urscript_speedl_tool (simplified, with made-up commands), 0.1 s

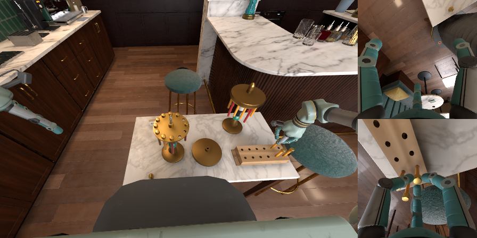R 546 623 374, 0 100 0, 74 0 67, 19, tips 0 -17 147, 16 9 147, -16 9 147. L -417 298 208, 0 100 0, 100 0 6, 142, tips 0 82 147, 71 -41 147, -71 -41 147. Base. Camera 759, 0 76 65, 100 0 0

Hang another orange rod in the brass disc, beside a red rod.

right: speedl(in_tool([0.000, 0.000, 0.000, 0.00, 0.00, 0.00]), a=5)
right: rq_move(253)
right: set_thumb([0.000, 0.014, 0.000])
right: set_index([-0.015, -0.006, 0.000])
right: set_middle([0.010, -0.010, 0.000])
left: speedl(in_tool([0.000, 0.000, 0.000, 0.00, 0.00, 0.00]), a=5)
left: rq_move(0)
left: set_thumb([0.000, 0.000, 0.000])
left: set_index([0.000, 0.000, 0.000])
left: set_middle([0.000, 0.000, 0.000])
set_base([0.000, 0.000, 0.00])
